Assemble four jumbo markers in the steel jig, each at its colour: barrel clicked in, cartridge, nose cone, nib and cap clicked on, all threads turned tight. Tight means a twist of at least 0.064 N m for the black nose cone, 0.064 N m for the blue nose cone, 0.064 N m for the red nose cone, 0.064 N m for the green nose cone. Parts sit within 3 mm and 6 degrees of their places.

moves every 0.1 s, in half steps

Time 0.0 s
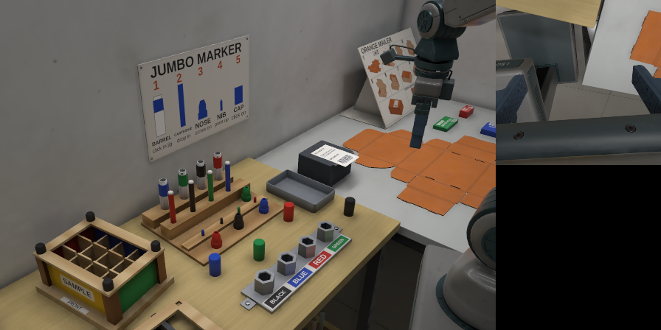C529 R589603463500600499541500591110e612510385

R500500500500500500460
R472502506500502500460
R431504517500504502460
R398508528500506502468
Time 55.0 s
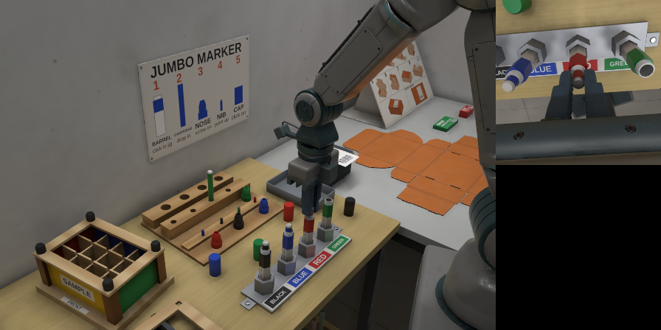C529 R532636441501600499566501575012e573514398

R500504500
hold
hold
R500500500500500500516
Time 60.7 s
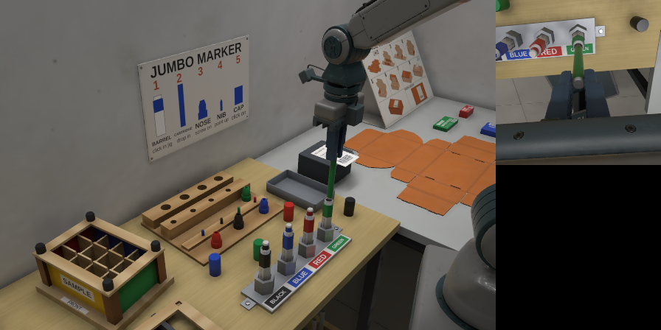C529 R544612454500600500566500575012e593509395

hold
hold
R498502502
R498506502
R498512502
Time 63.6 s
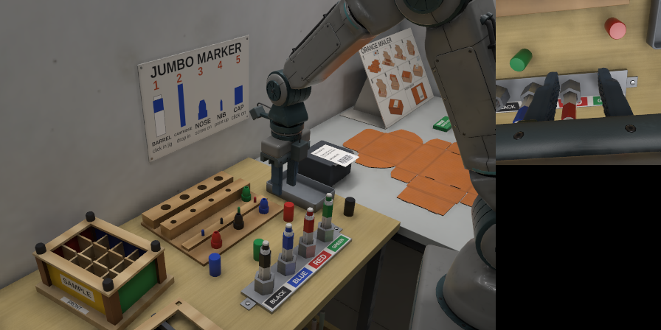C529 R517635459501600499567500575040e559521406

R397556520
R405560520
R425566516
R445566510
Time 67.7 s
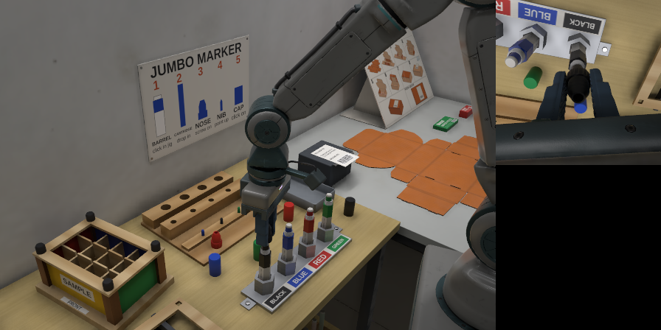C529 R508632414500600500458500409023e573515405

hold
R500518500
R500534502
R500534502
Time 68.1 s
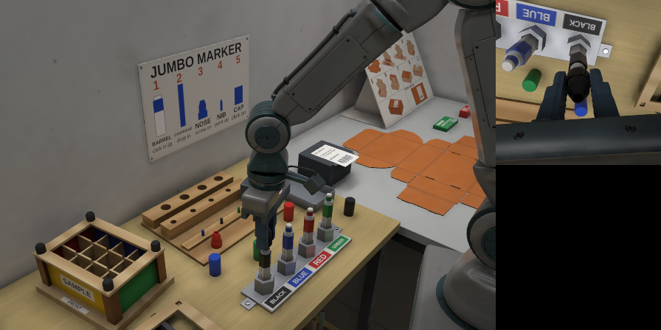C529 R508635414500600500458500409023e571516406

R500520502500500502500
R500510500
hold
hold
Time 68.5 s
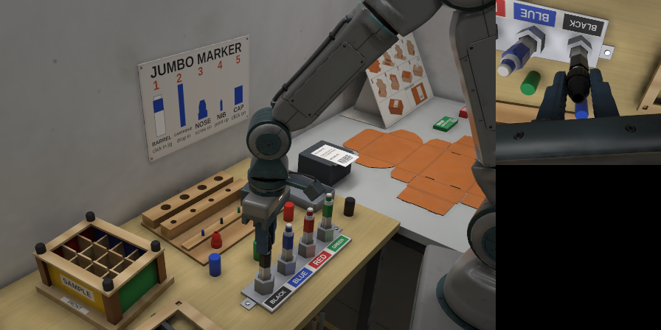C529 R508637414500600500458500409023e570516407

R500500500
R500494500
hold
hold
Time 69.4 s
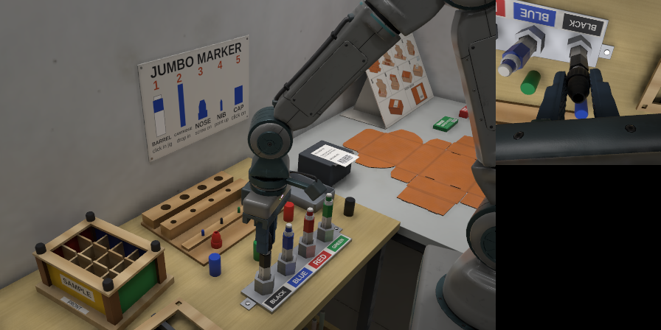C529 R509637414499600500458500409023e571516406

R500508500
hold
hold
hold
R500500500500544500508
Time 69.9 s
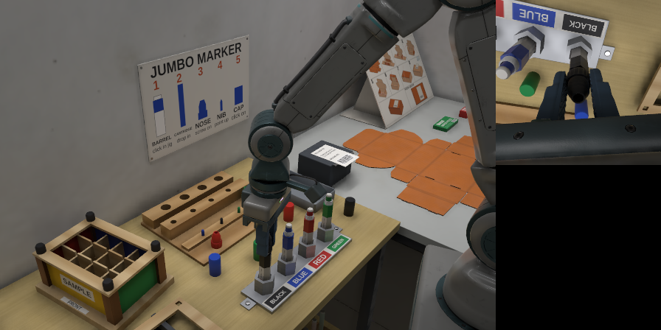C529 R509638414499600500458500409023e570516407

R500502500498590498500
R498502500498614498500
R498504500498614498500
R498504500498614498500
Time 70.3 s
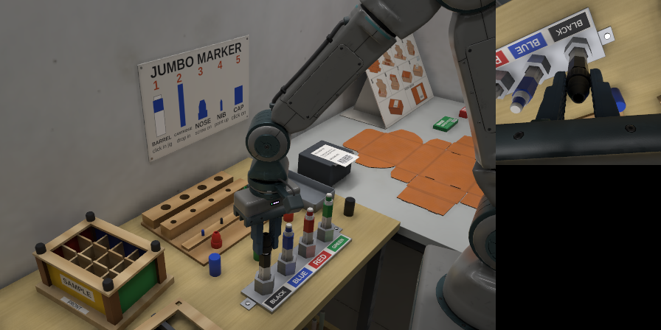C529 R508638414500600500409500458024e569516404

R500504500500616500500
R500504498500616500500
R500504498500616500500e490500475
R498504500498616500500
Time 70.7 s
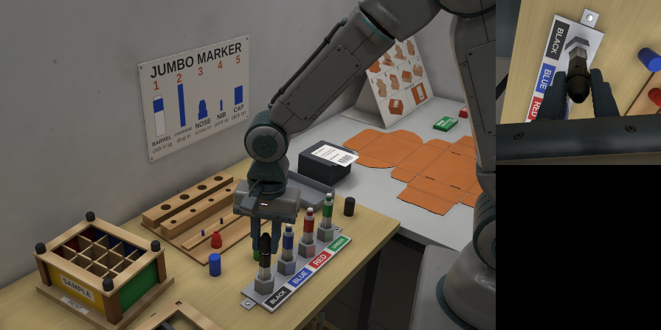C529 R508638414500600500407500537024e567516400

R498504500498614500500
R500504500498614500500
R500504500500616500500
R500504500500616500500
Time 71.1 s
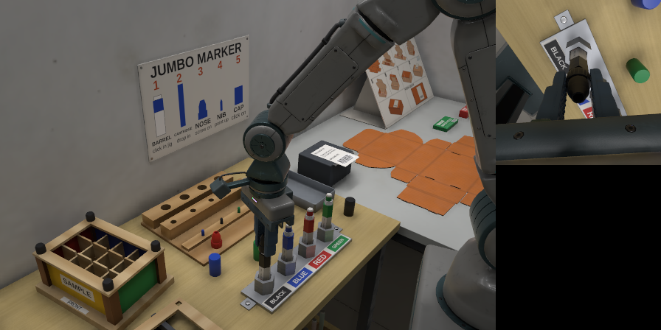C529 R508638414500600500463500593024e566516396

R500504500500616500500
R500504500500614500500
R500504500498614500500
R500504500498616500500
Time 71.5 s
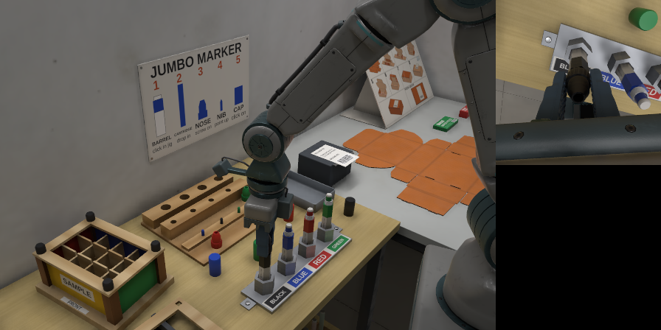C529 R508638414500600500542500591024e565516393

R500504500500616500500
R500504500500616500500
R500504500500614500500
R500504500500616500500
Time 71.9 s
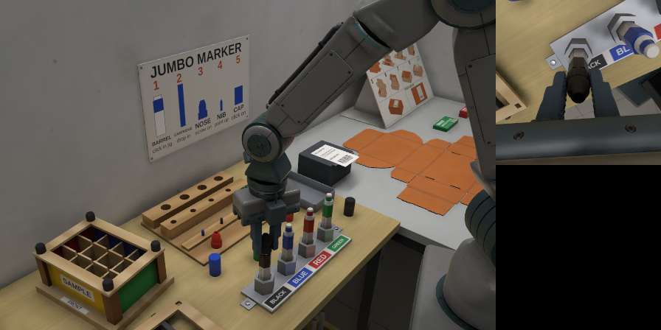C529 R508638414500600500591500541024e564516389

R500504500500616500500
R500504500500616500500
R500504500500614500500e488506471
R500504500500614500500
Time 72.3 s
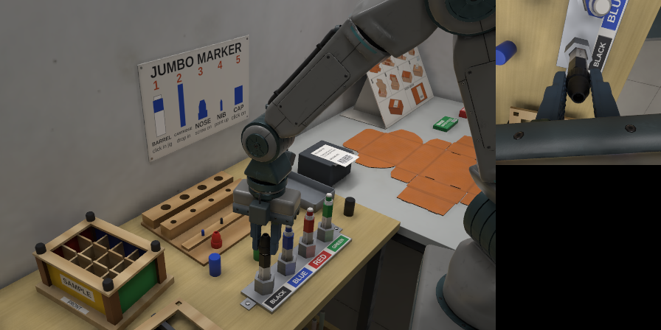C529 R508638414500600500588500453024e562517384

R500504500500614500500
R500504500500616500500
R500504500500616500500
R500504500500616500500
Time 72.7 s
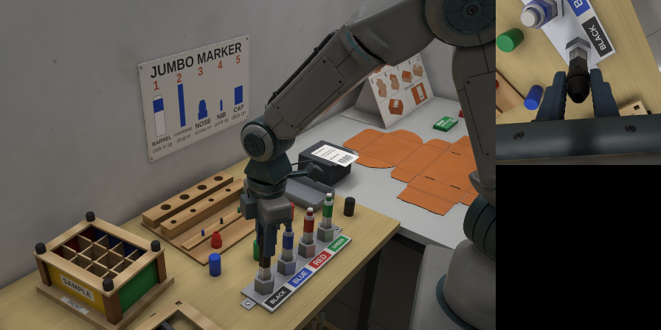C529 R508639414500600500527500404024e560519378

R500504500500616500500
R500504500500616500500e480518453
R500504500500608500500e473530432
R500504500500570500500
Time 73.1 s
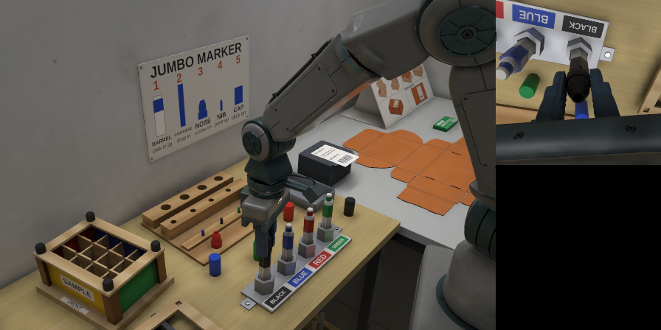C529 R508639414500600499449499414024e556522369

hold
hold
hold
R500504500500500500510
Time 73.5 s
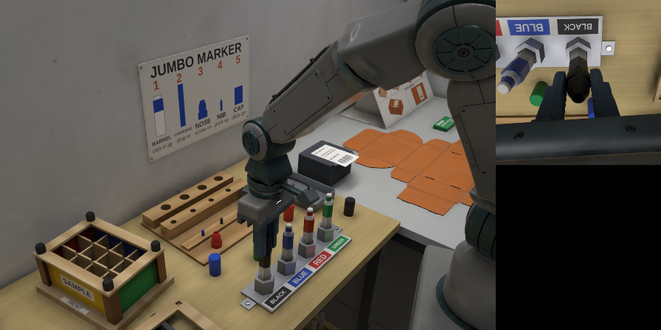C529 R508639414500600499439499421024e555523366

R500504500500500500509
hold
hold
R500498500500474500500e497504488
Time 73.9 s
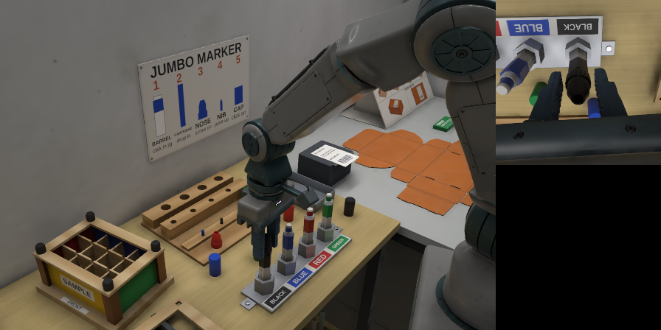C529 R508639414500600499439500421033e555524366

R500498500500430500500
R500498500500396500500
R500496502500384502500
R500496502500384502500
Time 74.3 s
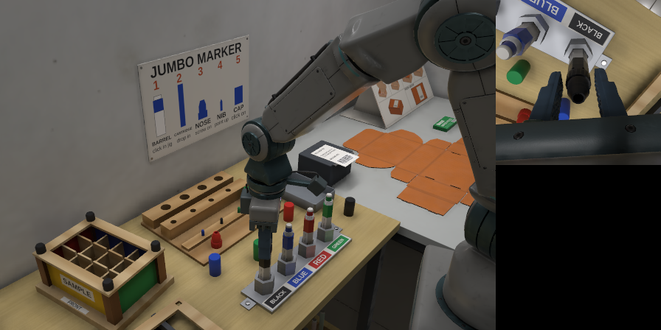C529 R508639414500600499496499400033e557521370

R498496500500384500500
R500498500500384500500
R500498500500384500500
R500500500500384500500
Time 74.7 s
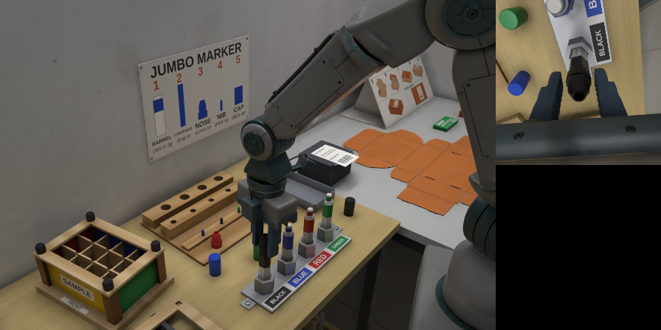C529 R508638414500600500570499429033e560518378

R498500500500382502500
R500500502500382502500
R502498500500384500500
R500500500500384500500
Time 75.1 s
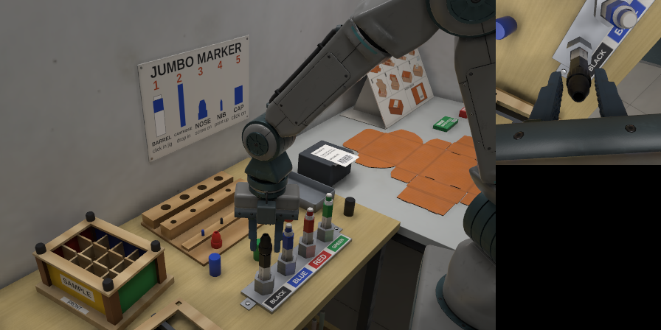C529 R508638414500600500600500504033e563517384

R498502500500384500500
R500500500500384500500
R502498500500384500500
R500500500500382500500
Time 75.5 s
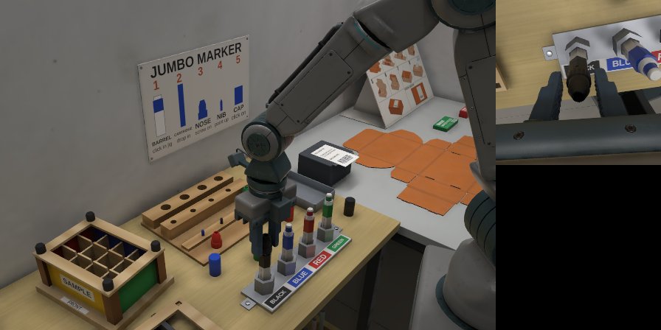C529 R508638414500600499573500569033e564516389

R500500500500382500500
R500500500500384502500
R500500500500384502500
R500500500502384500500
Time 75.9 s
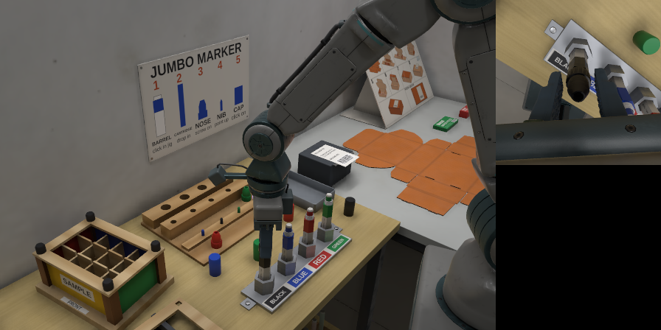C529 R508638414500600499488501599033e565516393

R500500500502384500500
R500500500500384500500
R502500502500382500500
R500500500500382500500e503500512
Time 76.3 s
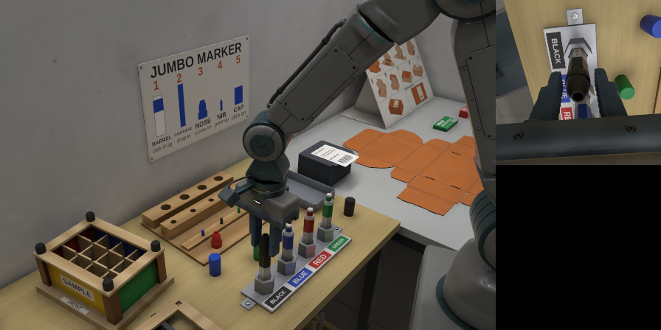C529 R508638414500600500419500559033e566516397

R500500500500384500500
R500500500500384500500
R500500502500384502500
R500500500500382502500
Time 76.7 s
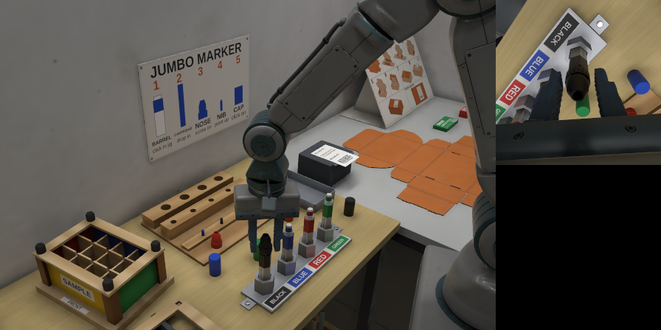C529 R508638414500600499402500481033e567516400

R500500500500382500500
R500500500500384500500
R500500500500384500500
R500500500500408502500
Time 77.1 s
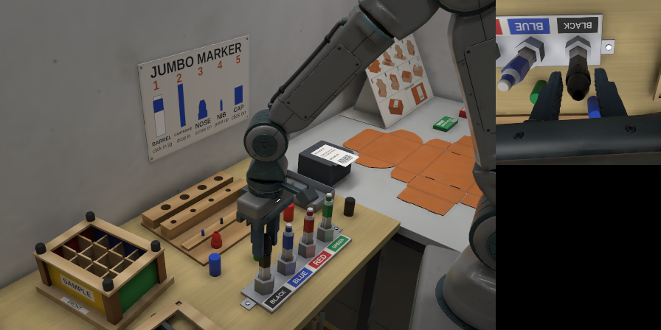C529 R508638414500600499448500415033e568516404

R500500500500452502500
R500500500500486500500
hold
hold
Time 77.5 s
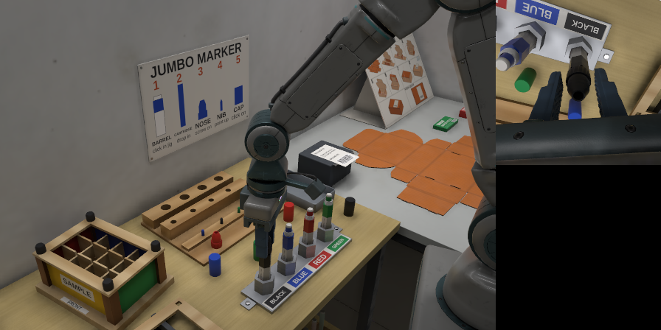C529 R508638414500600500467500405033e569516405

hold
R500500500500500500489
hold
hold
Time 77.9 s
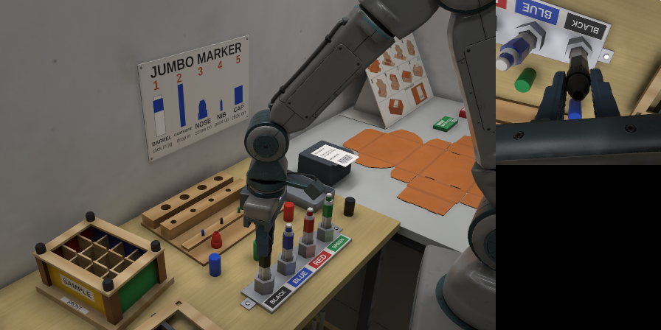C529 R508638414500600500467500405024e569516405

hold
R500500500500526500500
R500502500500568500500
R500502500500602500500
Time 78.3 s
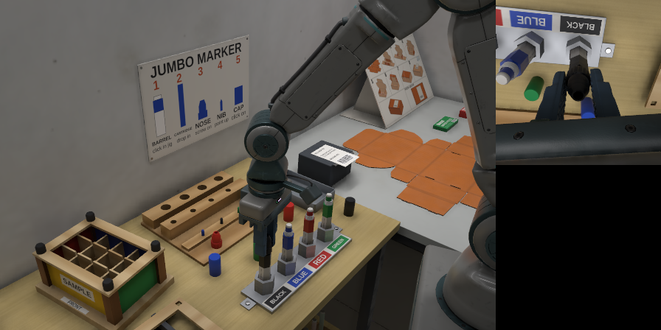C529 R508638414500600500441500419024e568516404

R500504500500616500500
R500504500500618500500
R500504500500618500500e490500475
R500504500500616500500
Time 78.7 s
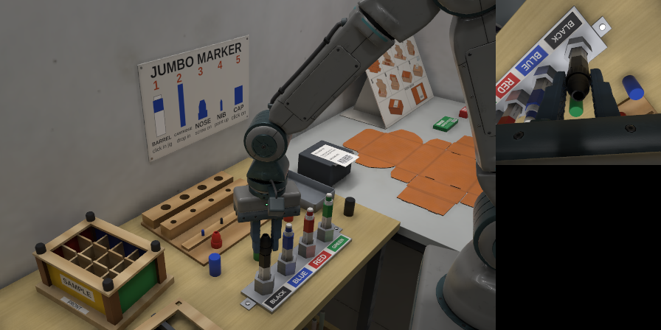C529 R508638414500600500402500479024e567516400

R500504498500616500500
R500504500498618500500
R500504500498618500500
R500504500500618500500
